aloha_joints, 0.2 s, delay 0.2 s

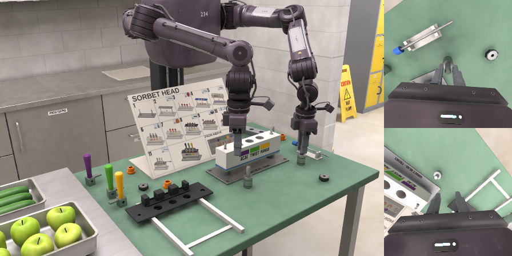R joints 97 24 -114 70 -72 12 -89, 583 -174 150, 0 0 -100, 71 -70 0, 36. L joints 91 15 -126 64 -58 16 23, 579 139 64, 0 0 -100, 86 -50 0, 22. Torso joints 853. Base. Camera 1336 -859 604, -77 53 -36, 57 82 -2
[1.594, 0.255, -2.194, 1.117, -1.012, 0.275, 0.407, 0.20, 1.686, 0.425, -1.988, 1.225, -1.254, 0.216, -1.546, 0.33, 0.853, 0.000, 0.000, 0.000]

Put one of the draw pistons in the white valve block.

[1.607, 0.261, -2.188, 1.130, -1.023, 0.276, 0.410, 0.00, 1.686, 0.425, -1.987, 1.226, -1.254, 0.216, -1.545, 0.33, 0.853, 0.000, 0.000, 0.000]
